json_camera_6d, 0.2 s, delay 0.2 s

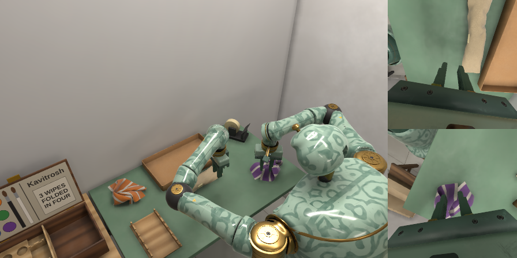R 318 171 1367, 3 77 63, -99 -5 11, 27. L 100 183 1315, 4 77 64, -45 -56 70, 26. Base. Camera 1087, -4 -77 -64
{"right": {"position": [0.318, 0.171, 1.367], "rotation": [-0.117, 0.632, -0.766, -0.993, -0.048, 0.112], "gripper": 0.027}, "left": {"position": [0.100, 0.183, 1.315], "rotation": [-0.893, 0.318, -0.318, -0.447, -0.559, 0.698], "gripper": 0.026}, "base": [0.000, 0.000, 0.000]}

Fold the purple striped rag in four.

{"right": {"position": [0.318, 0.183, 1.370], "rotation": [-0.117, 0.633, -0.765, -0.993, -0.047, 0.112], "gripper": 0.027}, "left": {"position": [0.100, 0.183, 1.315], "rotation": [-0.893, 0.318, -0.318, -0.447, -0.559, 0.698], "gripper": 0.026}, "base": [0.000, 0.000, 0.000]}
